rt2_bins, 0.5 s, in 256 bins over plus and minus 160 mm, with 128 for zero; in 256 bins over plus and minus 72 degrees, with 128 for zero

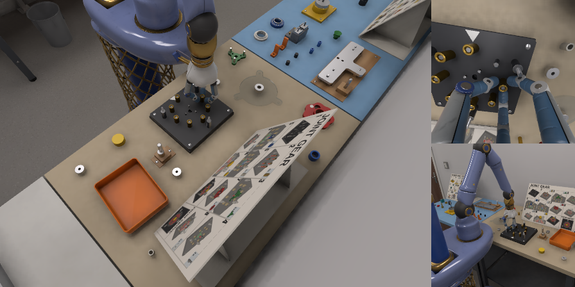R 355 -92 894, 0 -1 -100, 37 93 -1, 18, tips 0 -17 146, 15 8 146, -14 9 146. Base. Camera 715 -445 1517, -30 36 -88, 73 68 3

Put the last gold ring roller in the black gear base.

0 128 128 129 128 128 128 210 128 126 129 129 130 129 126 129 128 128 128 128
